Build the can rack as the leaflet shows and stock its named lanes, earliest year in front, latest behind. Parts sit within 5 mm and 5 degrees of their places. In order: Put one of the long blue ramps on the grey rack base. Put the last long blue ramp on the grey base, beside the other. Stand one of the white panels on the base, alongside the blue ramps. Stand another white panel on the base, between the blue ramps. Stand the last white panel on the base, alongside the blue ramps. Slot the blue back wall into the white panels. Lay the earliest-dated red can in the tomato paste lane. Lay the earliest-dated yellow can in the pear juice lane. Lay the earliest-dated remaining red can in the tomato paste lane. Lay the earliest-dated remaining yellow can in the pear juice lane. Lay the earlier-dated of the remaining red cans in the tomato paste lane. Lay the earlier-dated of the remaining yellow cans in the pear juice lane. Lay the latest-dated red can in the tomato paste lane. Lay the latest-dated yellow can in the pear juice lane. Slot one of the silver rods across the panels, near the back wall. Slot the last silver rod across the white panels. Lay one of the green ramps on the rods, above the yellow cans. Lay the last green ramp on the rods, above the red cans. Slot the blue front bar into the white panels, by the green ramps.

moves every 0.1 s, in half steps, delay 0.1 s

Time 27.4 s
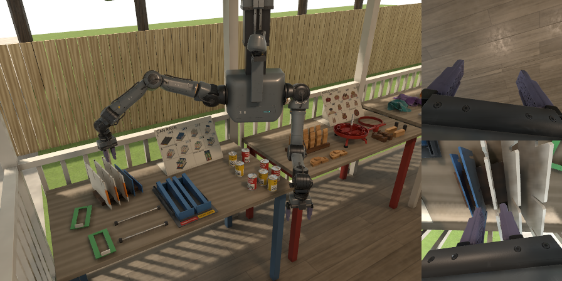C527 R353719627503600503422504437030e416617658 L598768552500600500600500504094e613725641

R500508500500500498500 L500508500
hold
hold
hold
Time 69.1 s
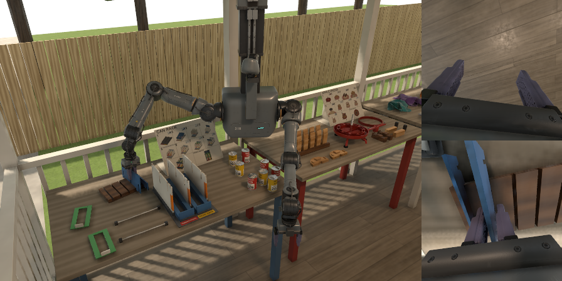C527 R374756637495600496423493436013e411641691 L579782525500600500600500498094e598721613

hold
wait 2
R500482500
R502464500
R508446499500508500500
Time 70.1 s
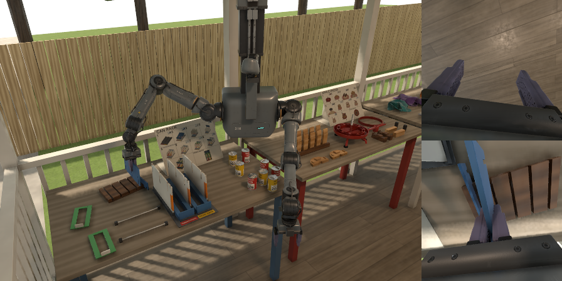C527 R378739637494600496416493446010e417631695 L579782525500600500600500498094e598721613

R540382499500540498500
R542382499500540496500
R542382499500540496500
R544388499500542496500
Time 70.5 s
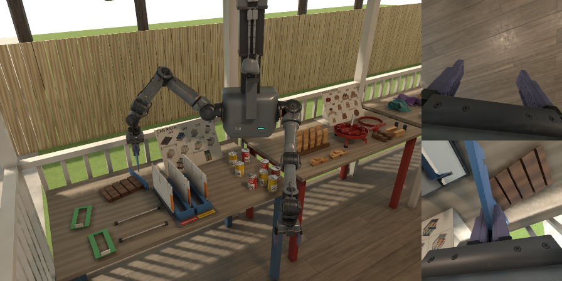C527 R387714637495600497404494474010e426621702 L579782525500600500600500498094e598721613

R546400497502544498500
R548424497502544498500
R548446497500546496500
R548470499500546496500
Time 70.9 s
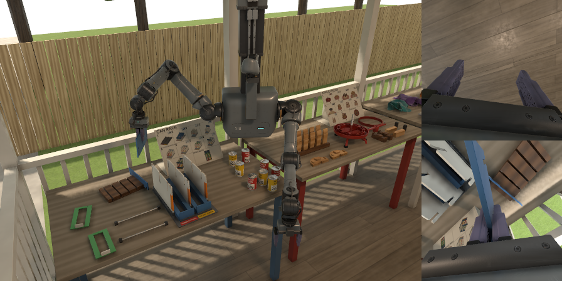C527 R397692637495600499400495506010e434613705 L579782525500600500600500498094e598721613

R546488499500546498500
R546504499500544498500
R548512497500544496500
R548524499500546496500
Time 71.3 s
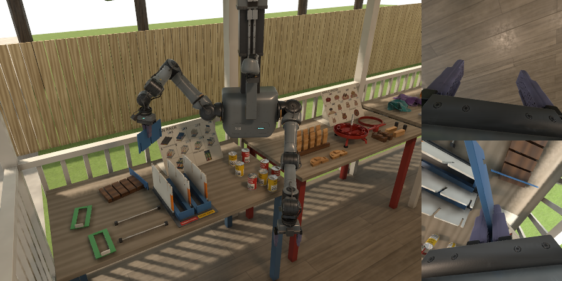C527 R407689636497600500409497540010e434614708 L579782525500600500600500498094e598721613

R546534499500546498500e489514511
R546544499500544498500e494508506
R546550499500544498500e486516505
R542550497500540498500e476526502
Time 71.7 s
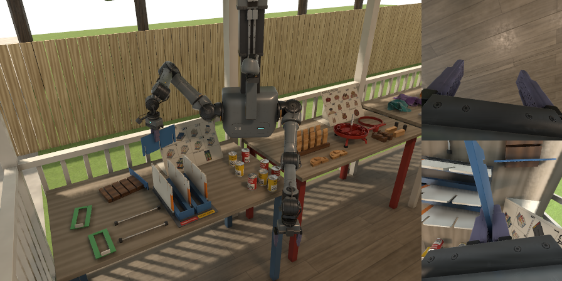C527 R418696636498600500428499569010e432617710 L579782525500600500600500498094e598721613

R536546498500534498500e474526500
R522540498500522498500e478522498
R510532499500512498500e486516497
R504518500
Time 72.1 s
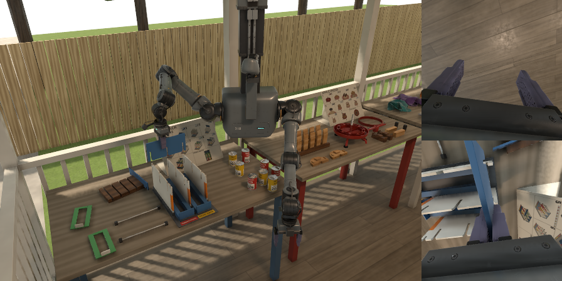C527 R425707636500600500448500585010e426622709 L579782525500600500600500498094e598721613

hold
hold
hold
R500502500
R498506500
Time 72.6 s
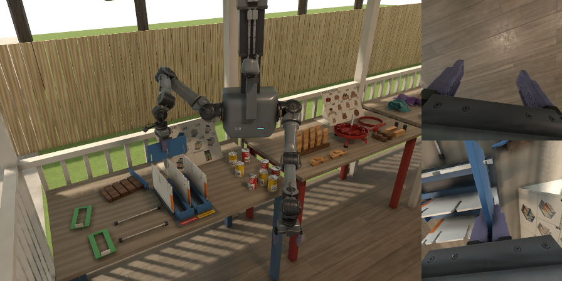C527 R426709636500600500449500586010e426624709 L579782525500600500600500498094e598722613

R498514500
R500524500498500500500
R500534500
R500542500
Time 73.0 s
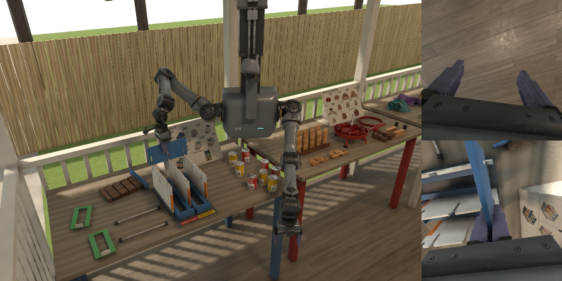C527 R426714636500600499449500586010e424625709 L579782525500600500600500498094e598722613

R500548500
R500550500
R500540500
R500528500
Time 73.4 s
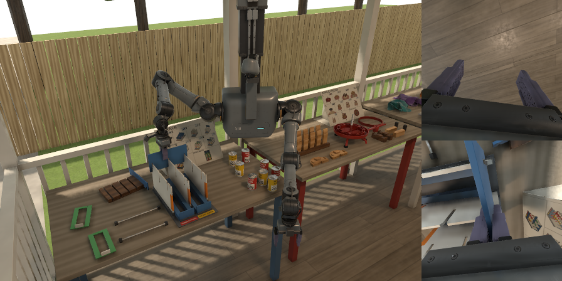C527 R426724636500600499449501586010e421629706 L579782525500600500600500498094e598722613

R500530500
R500536500
R498542500
R498542498
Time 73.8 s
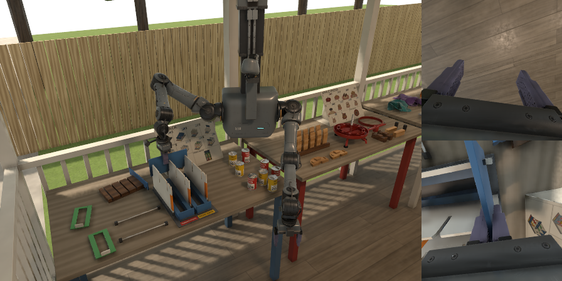C527 R426732636500600499449501586010e418632704 L579782525500600500600500498094e598722613

R498534498
R500522500
R500512500
R500508500500500500517
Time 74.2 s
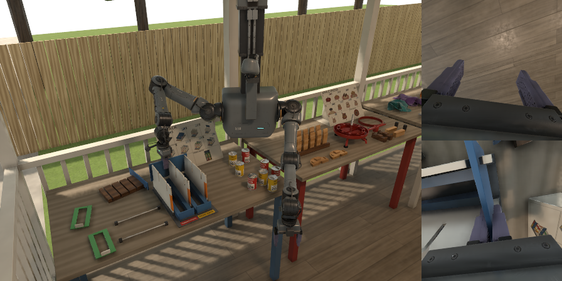C527 R425739635500600499449501586010e416636702 L579782525500600500600500498094e598722613

hold
hold
hold
hold
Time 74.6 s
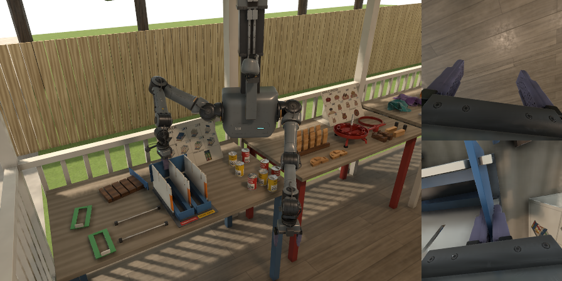C527 R425739635500600499449501586018e415636701 L579782525500600500600500498094e598722613

hold
R500500500
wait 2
R500498500 L500498500
R500494500e500490498 L500494500e500492500
R500486500e500484496 L500486500e500482500
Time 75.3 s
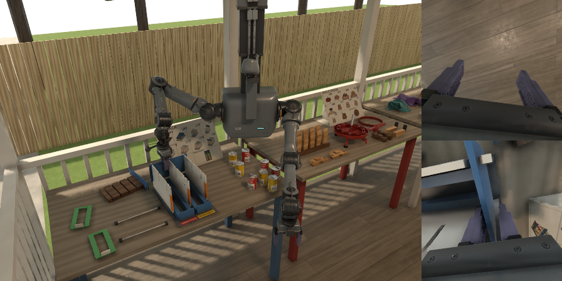C527 R425739635500600499449501586027e415636701 L579781525500600500600500498094e598722613

R500478500e500478498 L500478500e500476500
R500472500e500472498 L500472500e500472500
R500466500e500464498 L500466500e500464500
R500460500e500460500 L500458500e500460500
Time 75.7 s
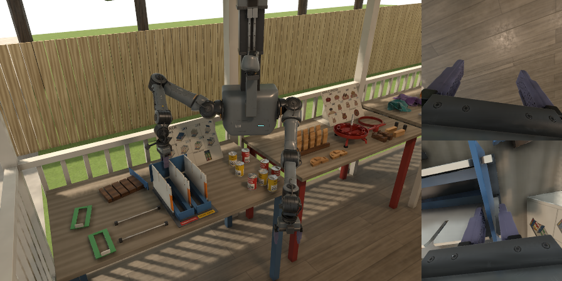C527 R425735635500600499449500586027e415631701 L579777525500600500600500498094e598717613

R500452500e502458502 L500452500e500460500
R500446500e504454504 L500448500e500460500
R500454500e502456500 L500454500e500458500
R500458500e500458498 L500458500e500458500
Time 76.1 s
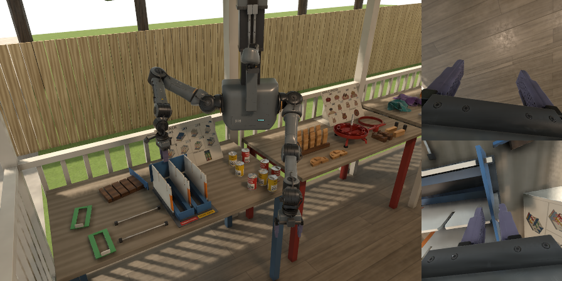C527 R425724635500600499449501586027e416621702 L579766525500600500600500498094e598708614

R500460500e500460498 L500460500e500458500
R500458500e500460500 L500460500e500458500
R500460500e500460500 L500458500e500458500
R500458500e500458498 L500456500e500458500
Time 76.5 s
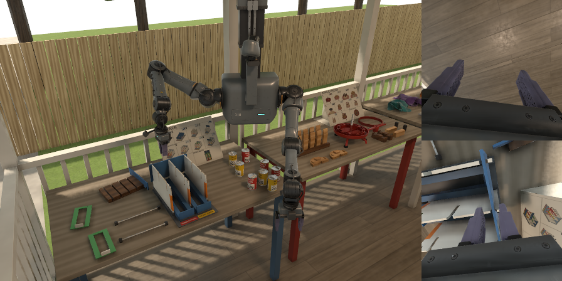C527 R425715635500600499449501586027e416612702 L579757525500600500600500498094e598698614

R500458500e500458498 L500458500e500458500
R500460500e500458498 L500460500e500458500
R500458500e500458500 L500460500e500458500
R500458500e500460500 L500460500e500458500
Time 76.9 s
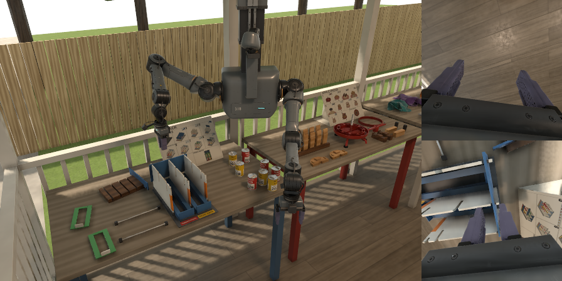C527 R425706635500600499449501586027e416603701 L579748525500600500600500498094e598689614

R500458500e500458500 L500458500e500458500
R500460500e500460498 L500458500e500458500
R500458500e500458500 L500458500e500458500
R500460500e500458498 L500460500e500458500
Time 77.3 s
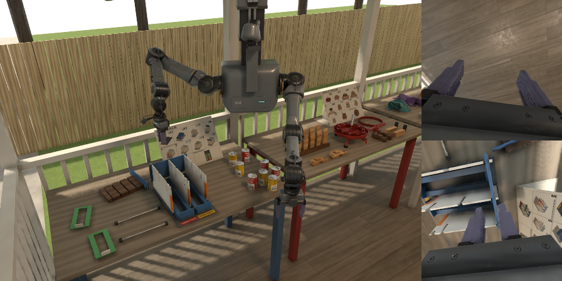C527 R425696635500600499449501586027e416593702 L579738525500600500600500498094e598680614

R500458500e500458500 L500458500e500458500
R500456500e500458500 L500456500e500458500
R500458500e500458498 L500458500e500458500
R500460500e500460498 L500460500e500458500
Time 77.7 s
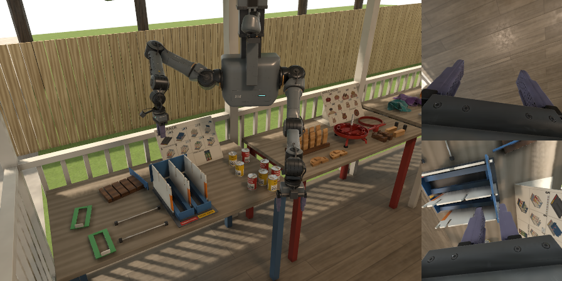C527 R425687635500600499449501586027e416584702 L579729525500600500600500498094e598670613

R500460500e500460500 L500460500e500460500
R500458500e500460500 L500458500e500460500
R500458500e500460500 L500458500e500460500
R500460500e500460498 L500460500e500460500
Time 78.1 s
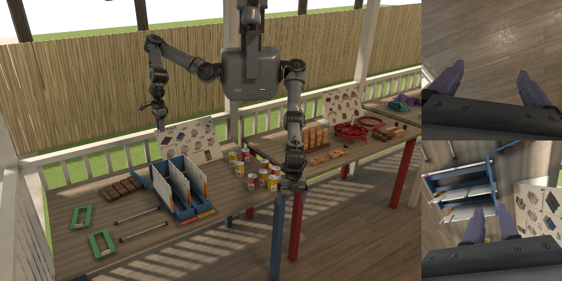C527 R425678635500600499449501586027e416575702 L579720525500600500600500498094e598661613

R500460500e500460498 L500460500e500460500
R500460500e500460498 L500460500e500460500
R500460500e500460498 L500460500e500460500
R500462500e500460498 L500462500e500460500
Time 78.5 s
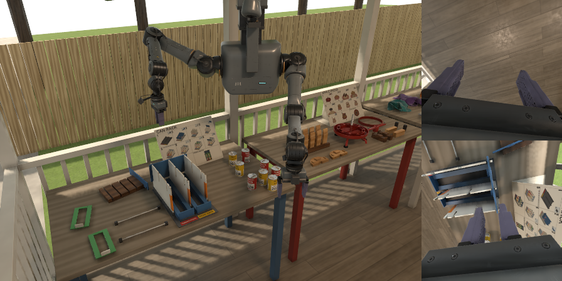C527 R425668635500600499449501586027e416566702 L579711525500600500600500498094e598652613

R500462500e500460500 L500462500e500460500
R500460500e500462500 L500460500e500460500
R500462500e498462498 L500462500e500460500
R500470500e496464494 L500470500e500458500
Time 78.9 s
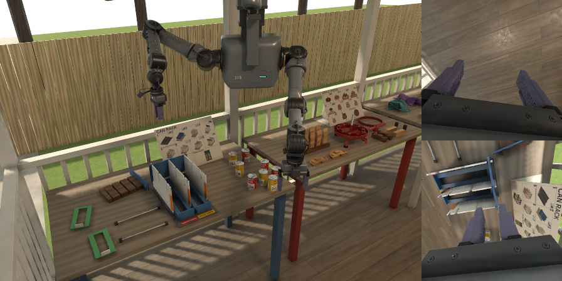C527 R425660635500600499449501586027e416557702 L579702525500600500600500498094e598643613

R500480500e496472496 L500480500e500468500
R500486500e498484498 L500486500e500482500
hold
hold
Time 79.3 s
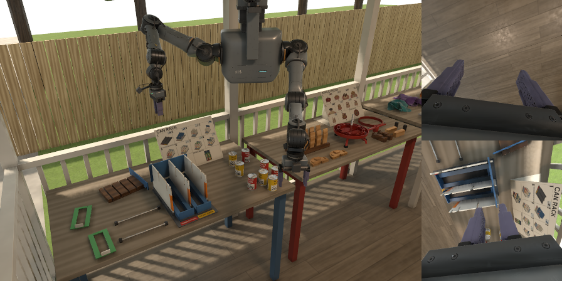C527 R425655635500600499449501586027e415551701 L579697525500600500600500498094e598636613

hold
hold
B500500503
B500500514
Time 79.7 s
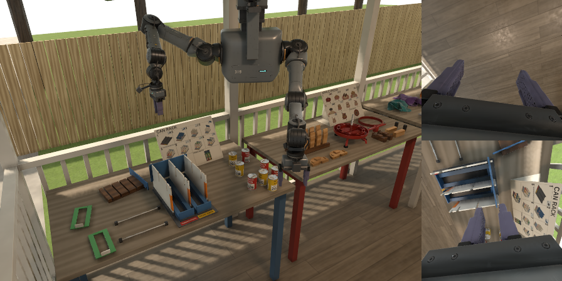C527 R425655635500600499449501586027e415551701 L579697525500600500600500498094e598636613

B501500531
B501500542
B500499542
B500499528
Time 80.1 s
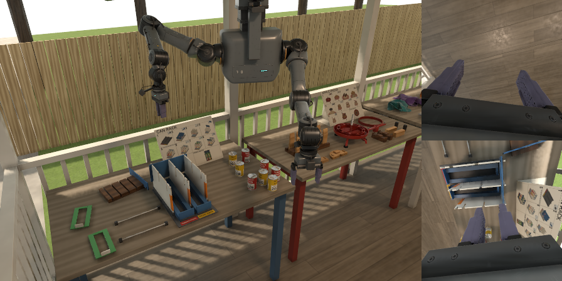C527 R432655623500600499441501581027e415551690 L596697528500600500600500508094e604636617

hold
hold
hold
hold
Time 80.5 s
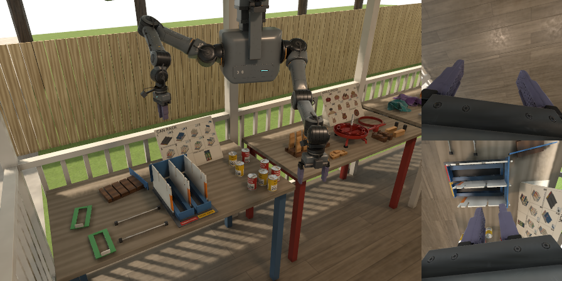C527 R434655619500600499439500579027e415551683 L601697530500600500599500511094e608636620

hold
R512510499502502494540 L500510506500506500480
R528520496501502488540 L503524514500514500500
R548534493503504480540 L508542524500524500500
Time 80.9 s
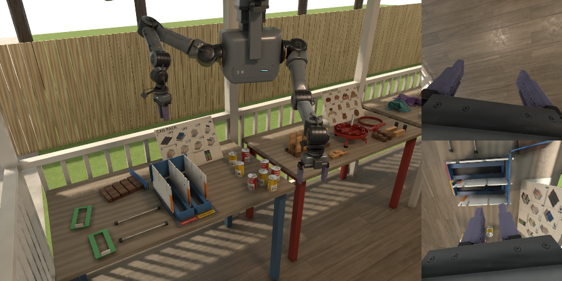C527 R436656619503600500439502579027e415552682 L601698530500600500600500508094e608637620

R563546490504506472540 L510554529500532500500
R581560488508510463533 L511572539500540500500
R595568485507510459500 L511584547500550500500
R603572485507510455500 L514596555500556500500
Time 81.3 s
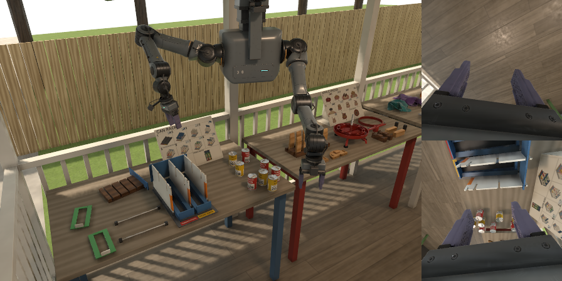C527 R451668616527596503446512583067e410562677 L603712538500600500598500480074e610645626

R605572485507512453500 L512598557500558500500
R603570483507512453500 L504594564500560500500
R597564483507510455500 L497586570500560500500
R581554486506508464500 L480574582500558500500
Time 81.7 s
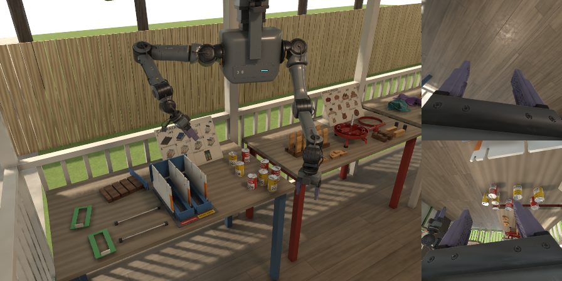C527 R474683613558581505459524588074e407580667 L605733551501600500579499439074e614655636

R563544488504508472500 L460558591500556502500
R544532493503506480500 L442536596500552502500
R528520496501504486500 L430516597500546500500
R512508497 L424504595500542500500
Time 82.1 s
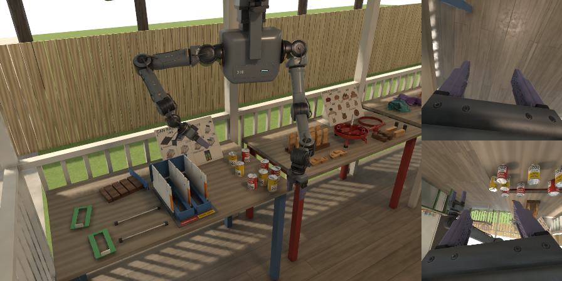C527 R487692611574568504469528591074e407595661 L595744572500600499548499412074e616665652

L422500596502538500500
L422498596502536500500
L422498596500538500500
L422498596500538500500
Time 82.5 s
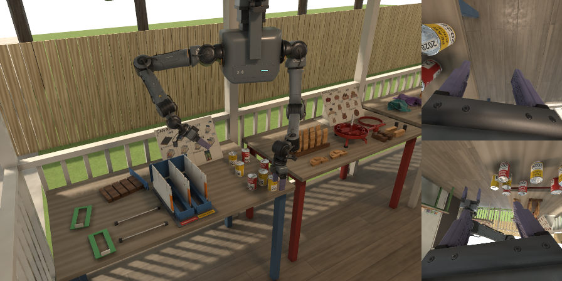C527 R488693610575567504470529591074e408597660 L578743593500600499519499402074e614672669

L422498596502538502500
L422498594502538502500
L424498589500536500500
L435498581500532500500
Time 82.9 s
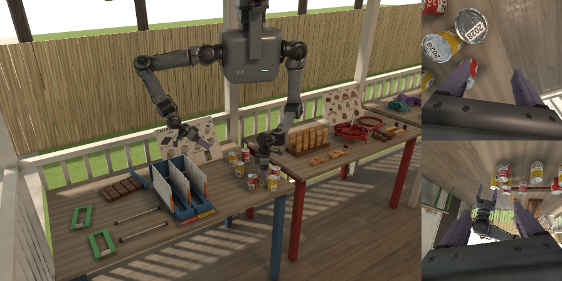C527 R488693610575567504470529591074e408597660 L560743615500600499490499401074e614674680

L448500566502526500500
L465512543502516500500
L479520519500508500500
L494514506
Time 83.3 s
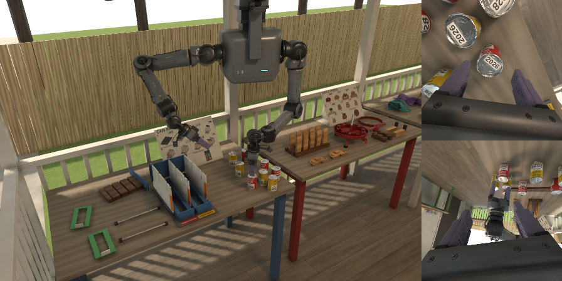C527 R488693610575567504470529591074e408597660 L550745627500600500473500404074e615674683

hold
hold
hold
hold
hold
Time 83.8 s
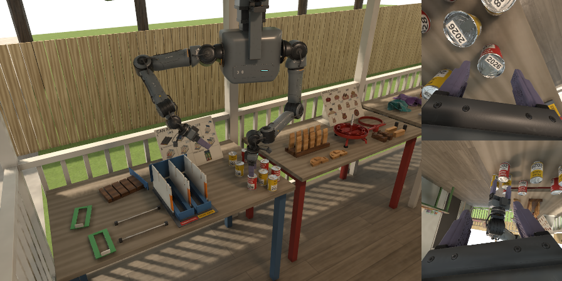C527 R488693610575567504470529591074e408597660 L550746628500600500473500404074e615674682

L500514502500500502500
L498528502
L500538500
L498540500502500502500
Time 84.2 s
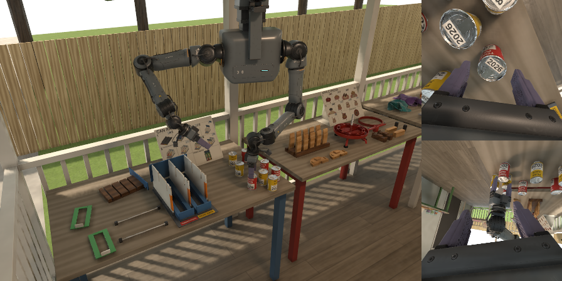C527 R488693610575567504470529591074e408597660 L550750628500600500472500404074e617674680

L500536500
L500526500500500500468
L500514500
hold
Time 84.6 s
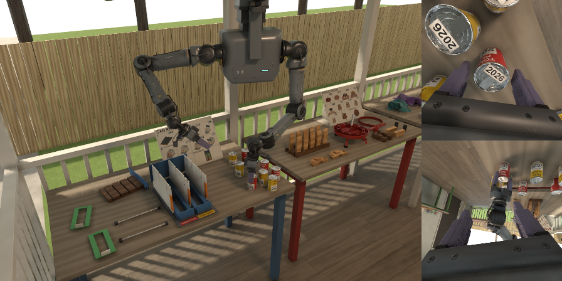C527 R488693610575567504470529591074e408597660 L550757628499600500473500404074e617673676

hold
hold
hold
hold
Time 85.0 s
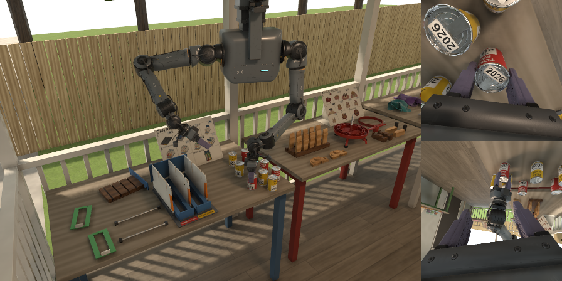C527 R488693610575567504470529591074e408597660 L550757628499600500473500404054e617673676

hold
R502502500 L500498500
R508508499 L498486498498500502500
R514512499 L492470497496502504500
R518514501 L478456494493502509500
